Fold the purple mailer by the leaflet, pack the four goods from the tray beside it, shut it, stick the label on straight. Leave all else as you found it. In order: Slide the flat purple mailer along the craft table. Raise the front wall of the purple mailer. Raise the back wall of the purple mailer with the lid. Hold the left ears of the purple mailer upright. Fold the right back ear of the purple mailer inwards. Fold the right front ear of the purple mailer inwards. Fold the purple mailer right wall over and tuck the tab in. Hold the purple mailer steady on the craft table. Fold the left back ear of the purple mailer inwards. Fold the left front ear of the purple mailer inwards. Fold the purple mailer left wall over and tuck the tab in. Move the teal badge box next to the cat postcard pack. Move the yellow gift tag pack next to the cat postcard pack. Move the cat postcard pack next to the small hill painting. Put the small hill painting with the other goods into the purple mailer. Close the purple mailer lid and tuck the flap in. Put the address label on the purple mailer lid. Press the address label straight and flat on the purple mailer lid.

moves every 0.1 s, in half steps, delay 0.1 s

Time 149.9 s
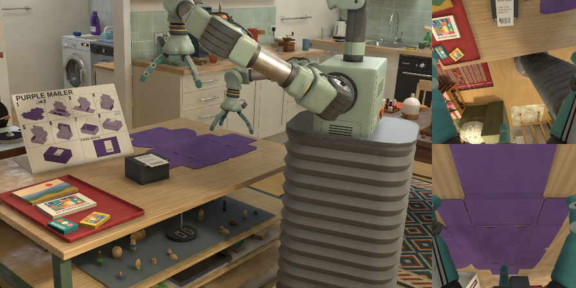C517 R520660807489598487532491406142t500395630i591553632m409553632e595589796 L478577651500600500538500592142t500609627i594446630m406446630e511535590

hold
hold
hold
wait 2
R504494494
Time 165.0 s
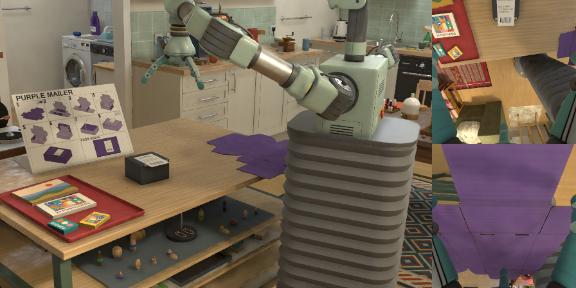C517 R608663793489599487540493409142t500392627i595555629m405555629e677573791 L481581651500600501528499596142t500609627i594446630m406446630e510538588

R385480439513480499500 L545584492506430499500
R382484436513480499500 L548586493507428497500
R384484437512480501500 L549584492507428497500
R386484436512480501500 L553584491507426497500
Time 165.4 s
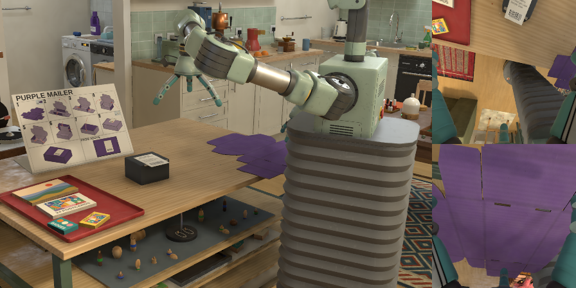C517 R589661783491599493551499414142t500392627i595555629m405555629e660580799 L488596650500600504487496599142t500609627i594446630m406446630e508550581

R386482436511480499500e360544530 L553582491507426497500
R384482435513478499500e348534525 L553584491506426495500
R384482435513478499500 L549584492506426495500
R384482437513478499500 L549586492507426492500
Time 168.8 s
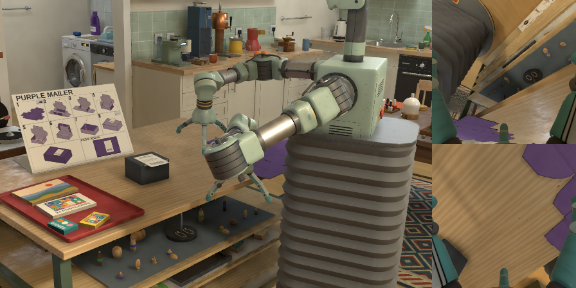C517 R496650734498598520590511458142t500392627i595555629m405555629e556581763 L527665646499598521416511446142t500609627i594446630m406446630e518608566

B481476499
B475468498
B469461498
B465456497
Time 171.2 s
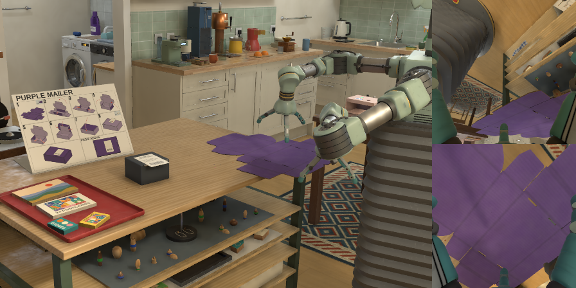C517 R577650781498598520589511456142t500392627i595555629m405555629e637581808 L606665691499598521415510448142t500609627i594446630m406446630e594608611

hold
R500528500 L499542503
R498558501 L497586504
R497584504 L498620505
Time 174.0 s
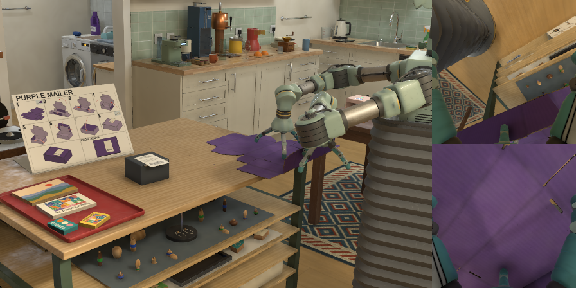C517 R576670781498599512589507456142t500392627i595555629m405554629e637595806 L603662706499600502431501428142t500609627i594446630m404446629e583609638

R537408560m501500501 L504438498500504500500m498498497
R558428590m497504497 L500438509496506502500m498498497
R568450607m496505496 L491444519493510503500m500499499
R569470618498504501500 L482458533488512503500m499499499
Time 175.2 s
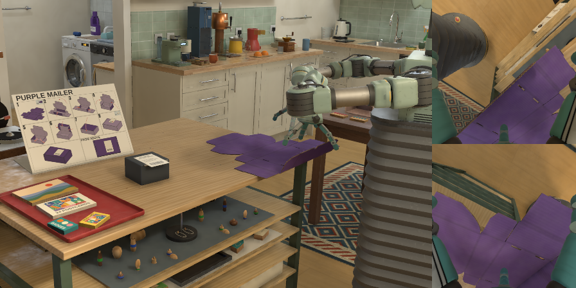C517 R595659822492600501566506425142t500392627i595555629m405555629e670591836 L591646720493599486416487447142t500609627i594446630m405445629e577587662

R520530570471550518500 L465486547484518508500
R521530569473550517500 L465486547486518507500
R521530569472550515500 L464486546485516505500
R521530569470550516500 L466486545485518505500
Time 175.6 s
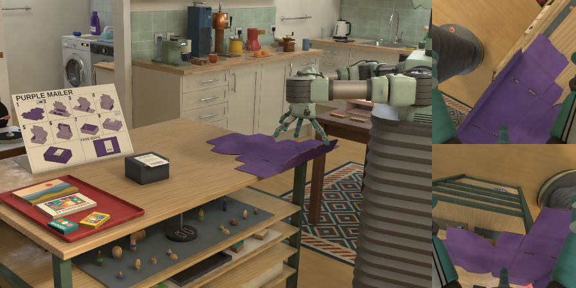C517 R597664833482598489545498411142t500392627i595555629m405555629e678596838 L586644727489597478412480456142t500609627i594446630m405445629e577582671

R521530568470550516500 L466486545485518505500
R521530569471550518500 L466488545486518507500
R521528563473548517500 L467488542487516506500
R517520545481534511500 L476490529491512504500
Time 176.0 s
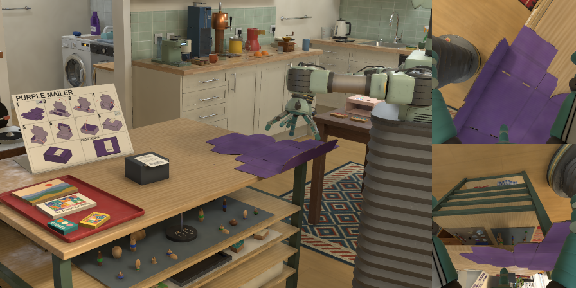C517 R600670846467592479515483403142t500392627i595555629m405555629e688604840 L579642736483594470409473469142t500609627i594446630m405445629e581575685

R510508522 L489492514
hold
hold
R500496496
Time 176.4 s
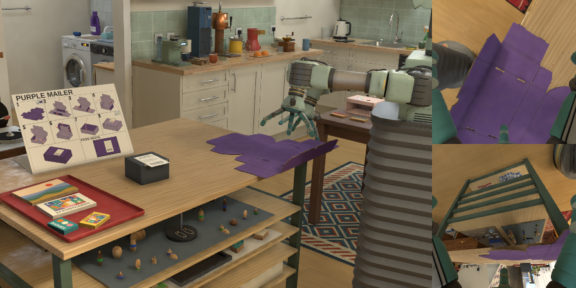C517 R602673850461589477505477403142t500392627i595555629m405555629e690605840 L576641739481593468408471473142t500609627i594446630m405445629e582574688

hold
hold
hold
R502496495
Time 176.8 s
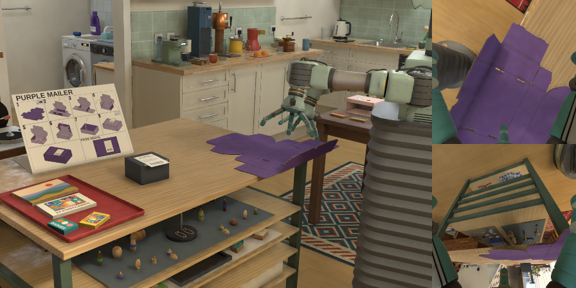C517 R601673850461589477505477403142t500392627i595555629m405555629e690606840 L576641739480593468408471473142t500609627i594446630m405445629e582574688

hold
hold
R500496496
hold
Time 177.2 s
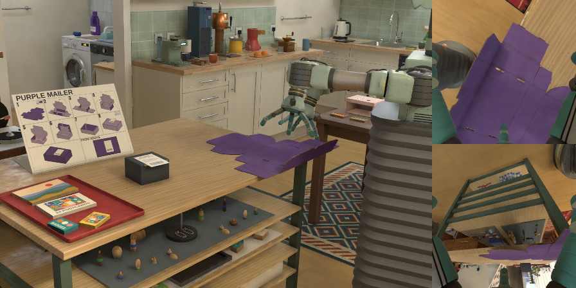C517 R601673850461589477505477403142t500392627i595555629m405555629e690606840 L576641739480593468408471473142t500609627i594446630m405445629e582574688

hold
Lt500503499i504498497m511506510
Lm516509513
Li502499498m518510513
Lm515509509
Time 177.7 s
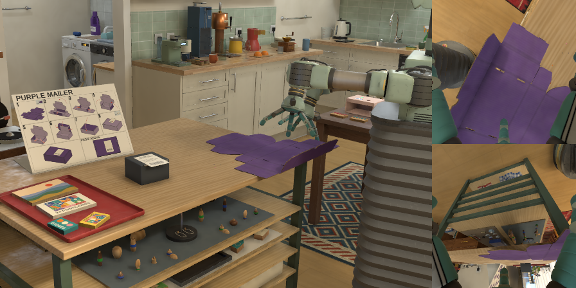C517 R601673850461589477505477403142t500392627i595555629m405555629e690606839 L576641739480593468408471473142t500612626i598444627m418453640e582574688

Lm511507506
Lm509506504
Lm507504502
Lm506503501
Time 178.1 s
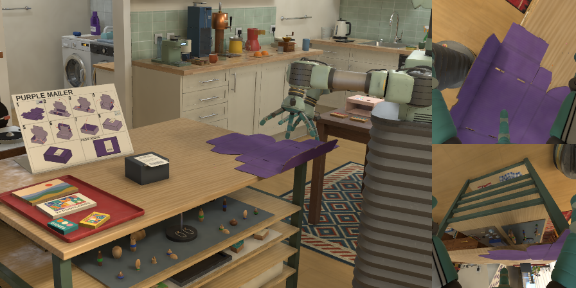C517 R601673850461589477505477403142t500392627i595555629m405555629e690606839 L576641739480593468408471473142t500612626i597444627m430460646e582574688

Lm506503500
Lm504502500
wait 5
L502498495
hold
hold
hold
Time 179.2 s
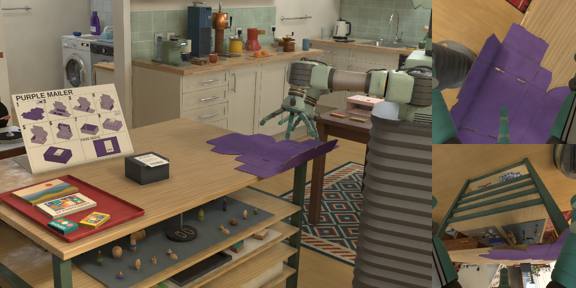C517 R601673850461589477505477403142t500392627i595555629m405555629e690606839 L576641738480593468408471473142t500612626i597444627m437464647e582574688

R502530495 L499534498499504507500
R504564494500502500500 L496570497497508512500
R505592491500504500500 L495600498495512518500
R503596492 L495602498496514520500e513556527
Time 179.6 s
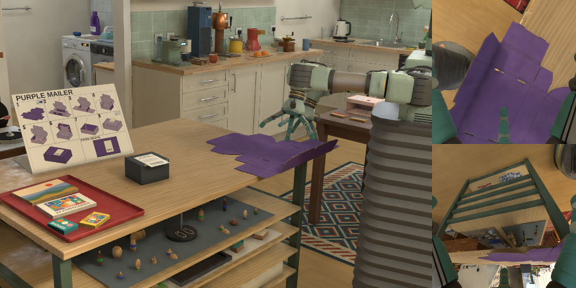C517 R601679850461589477505477403142t500392627i595555629m405555629e688610837 L576648738476591467409467476142t500612626i597444627m437464647e582580689

R498576486 L497586499e513546527
R491554480 L499562498
R486534475 L501546497
R482526471 L502540495e508520512
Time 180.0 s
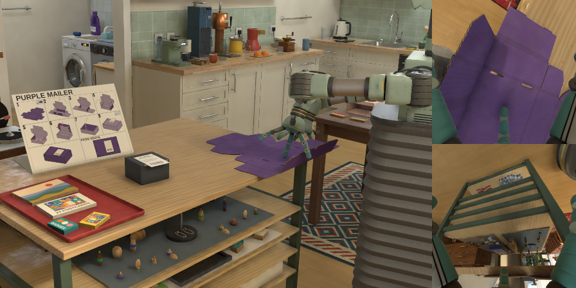C517 R601691848461589477503477403142t500392627i595555629m405555629e686615835 L575661739468589467410460481142t500612626i597444627m438465647e583585692

R468516460 L500538491496500500500m496496500e509514514
R453510447 L497534488m496492500
R444504436 L494532487489498501500m498489500
R441496435 Lm498486500
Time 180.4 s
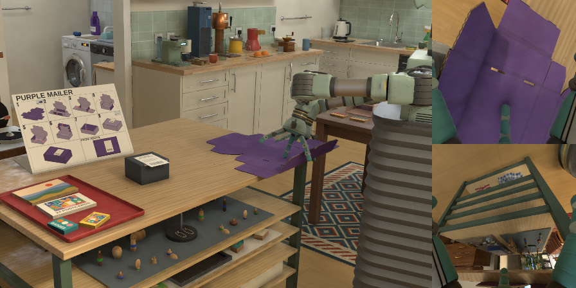C517 R597695842460589477503477403142t500392627i595555629m405555629e681618831 L576662740467590472410461480142t500612626i597444627m442471646e583585691

R450468455500494500500 Lm499483499
R460442477500486500500 Li501499499m499483499
R464428490502474499500 Li502499498m499483499
R464428488502462499500m499500499
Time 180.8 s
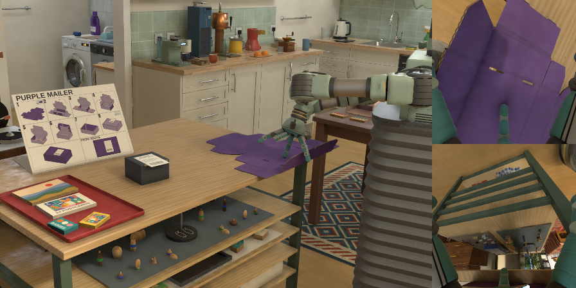C517 R587690834462589476508477403142t500392627i595555629m406555630e674615829 L575663740467591474410462479142t500612626i598443626m445467646e583585690

R463432482503456496500 Lm500486500
R469436477503452496500m498501497 Li499500500m500487500
R477440475505452496500m497502497 Li498500501m500488500
R487444477505452496500m496503495
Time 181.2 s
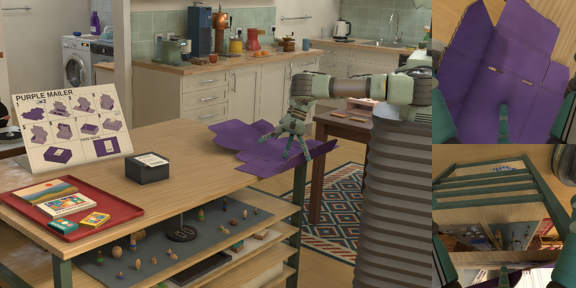C517 R583681833469590470528478406142t500392627i595555629m407553632e666610827 L575663740467591473410461479142t500612626i598444626m445467646e583585691

R494446474506452495500m495504494
R502448466509452496500m495505494
R511446457513452494500m495505494
R523446450516454492500m495505494
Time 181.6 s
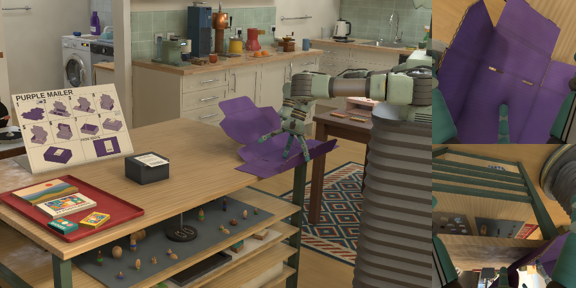C517 R582672829481592466554481418142t500392627i595555629m405554629e658601826 L575663740468591473410462479142t500612626i596445628m445467645e583585691

R533456443520456491500
R542474438524462491500
R556492436531472490500m498504496
R566502438535484490500e536494525
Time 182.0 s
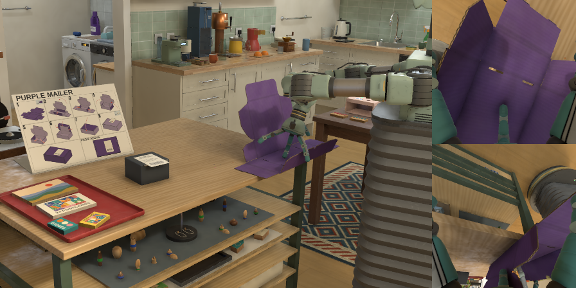C517 R587665820493596474570486430142t500392627i595555629m403554628e662596830 L575663740468591473410462479142t500612626i595445629m445467645e583585691

R554506455528492494500m499505497e528500518
R527506478514496498500
R491506504494496501500m500506497
R463504520479494503500 L499528485485502501500
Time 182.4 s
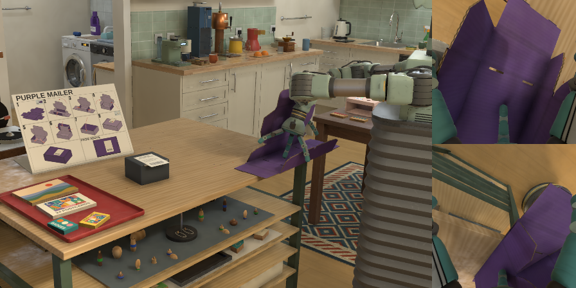C517 R595665815496599486572493431142t500392627i595555629m401553627e666596832 L575663740467591473410462479142t500612626i595445629m445467645e583585691

R461500520480496505500m502507498 L493528486484514499500
R475498514m502506498 L486528489485526496500
L480528490484536494500
L478528490485540492500
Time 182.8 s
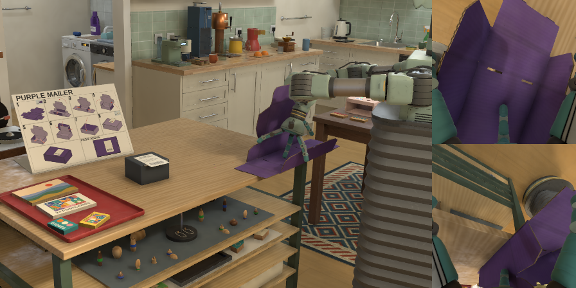C517 R589665818494597476573488433142t500392627i595555629m406557629e662597830 L573663741467591476408463487142t500612626i595444629m446467645e582585689

L476528491485542492500
Rm497503496 L477528493486542493500
L477528493486544493500
Rm497503496 L478528495486540493500i505499496m497503503
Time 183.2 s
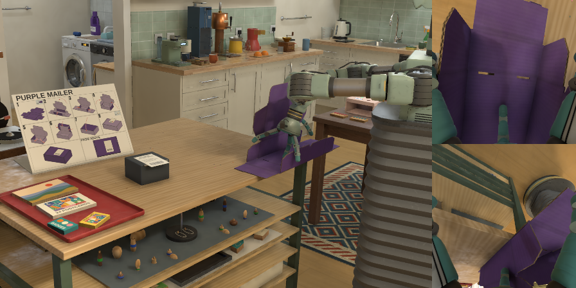C517 R589665818494597476573488432142t500392627i595555629m406556629e662597830 L570663742467593482406468506142t500611626i595444629m445466645e581584687

Rm497504496 L486530493485526487500i506500495m499507504
R501500493502496499500m496505495 L489532490485506483500t500501499i506500495m501510504
L490534487484492479500i505500496m503510505
R499502498500498500500 L491534486484486479500i505498495m504508504
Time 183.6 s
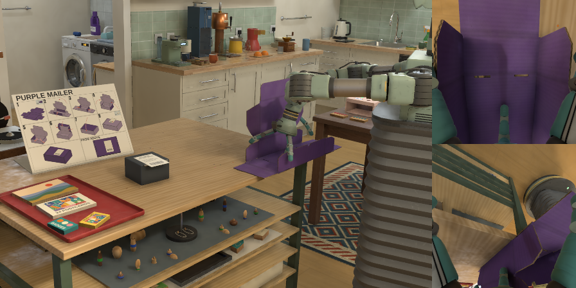C517 R590665819494597476572488432142t500392627i595555629m405554630e662597830 L568664742473595486405477521142t500611627i598445627m443469646e581584684

R497500526494504501500m497506495 L493532486485488487500i502498498m504507505
R498502558488512503500m497505495
R516508590488514503500 Lt500499501i494500505m490492499
R537518602493514503500m500498501 Li493499505m485489496
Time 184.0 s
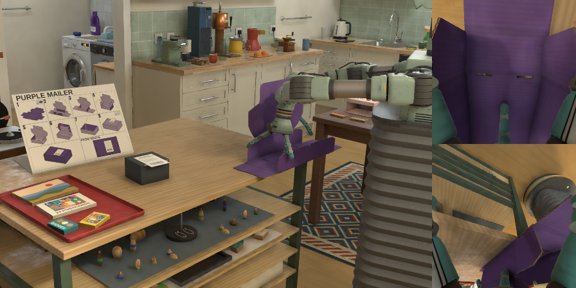C517 R589665822493596473571486431142t500392627i595555629m403559626e662597830 L568664742487598484402489516142t500612626i602443622m444469648e581586685

R551514585502518499500m500497502 L499530487t500498502i493499505m482487494
R554506559512524492500 Li494501505m481488493
R549494525518530487500 L506530493489500505500t500497503i496504504m481489493
R543486506524534485500m501499501 Li498507504m482492494
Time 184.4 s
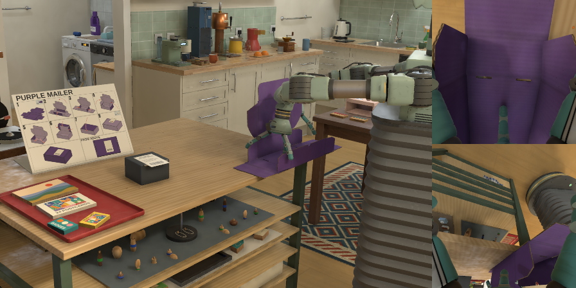C517 R597668837491596475562485423142t500392627i595555629m403556628e670597834 L567664741486598483402489515142t500612626i595441627m440464646e581586685

R538482496524536485500
R536482492525536484500
R538482491524536485500
R538482491525534484500
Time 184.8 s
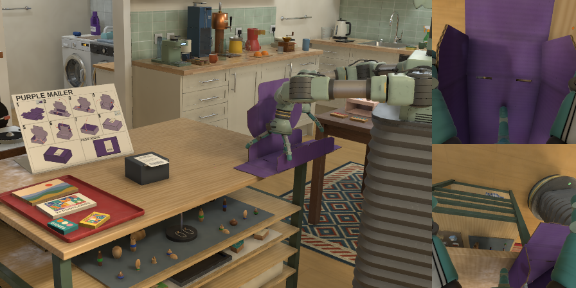C517 R603666838495599488546491411142t500392627i595555629m404555629e675594837 L567665741486597482402488515142t500612626i594446630m440464645e581586685

R538482491523534483500
R533482491523532483500 L506528495
R524488495516524488500
R512492497
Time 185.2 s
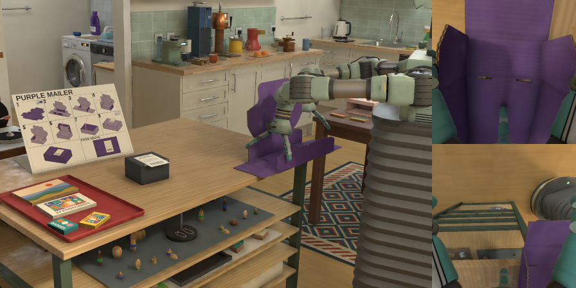C517 R610663837503600502527501404142t500392627i595555629m404555629e677591839 L567665741486597482402488515142t500612626i594447630m440464645e581586685

hold
hold
hold
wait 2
R500500500
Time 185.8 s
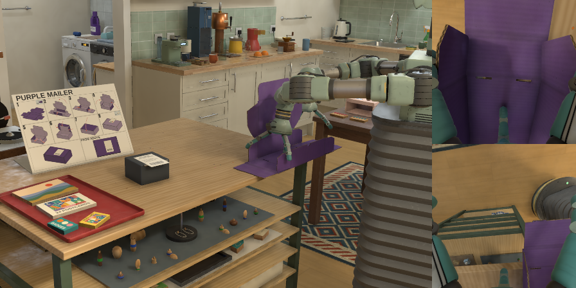C517 R611662837506600506521504402142t500392627i595555629m404555629e676590839 L567665741486597483402488515142t500612626i594447630m440464645e581586685

R498502501
hold
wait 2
R497498475500504500500 L508528494490496502500
R499498452500506500500 L510528493490494502500
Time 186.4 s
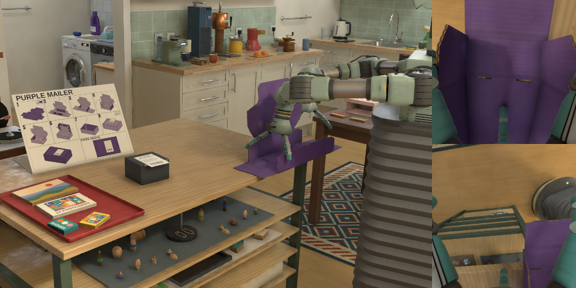C517 R611662837506600506521504402142t500392627i595555629m404555629e676590839 L567665741486597483402488515142t500612626i594447630m440464645e581586685

R528498443 Lt500499500i504496496m498501503
R563496446500500500500 Li504495496m501504504
R578496441500496500500 L507528492i503494495m504507505
R570494423 Li501496496m503508504
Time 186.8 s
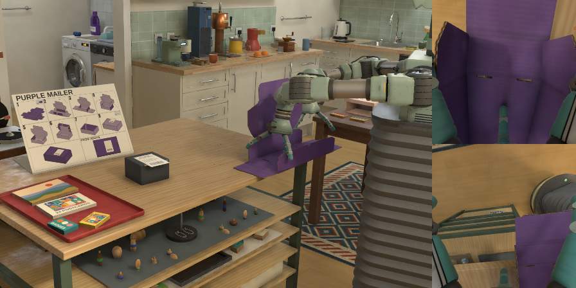C517 R615662829506600506519505402142t500392627i595555629m404555629e679591840 L567665742487598483402489513142t500611626i599443626m442465646e581586685

R546496401499504498500 L504530489487498506500t500501500i498499501m500507504
R523496388499516498500 Lt500502500i498501502m497505503
R499498385499530498500
R481498389499540498500m501502499 Lt500499501i501503501m491494497
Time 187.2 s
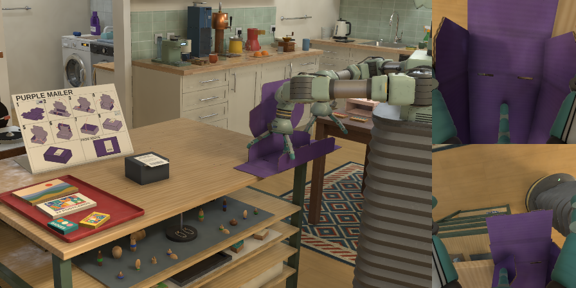C517 R625661815506600506517505402142t500392627i595555629m404554629e683592841 L568664742487598483401489513142t500613625i597442626m443468648e581586685

R464498400497546499500 L499532489t500496502i502504501m486490495
R450500413497548499500m499502498 Li502506501m485490494
R438500434500548500500m498502497 Lt500496502i499506504m481488493
R439500454500542500500 Lt500497502i498504503m483490494
